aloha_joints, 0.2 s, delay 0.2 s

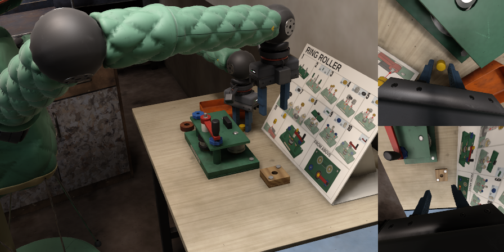R joints -28 126 28 102 120 -79 109, 724 -489 210, -1 1 -100, 99 12 0, 50. L joints 95 7 -96 86 -85 85 -74, 760 -207 15, 0 0 -100, -46 89 0, 36. Torso joints 457. Camera 254 -1399 700, 23 86 -46, 95 -30 -8
[1.655, 0.129, -1.670, 1.495, -1.487, 1.487, -1.299, 0.32, -0.492, 2.194, 0.484, 1.772, 2.091, -1.380, 1.905, 0.46, 0.457]

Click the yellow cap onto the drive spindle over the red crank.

[1.655, 0.128, -1.670, 1.494, -1.486, 1.489, -1.300, 0.00, -0.492, 2.194, 0.484, 1.771, 2.091, -1.380, 1.905, 0.46, 0.457]
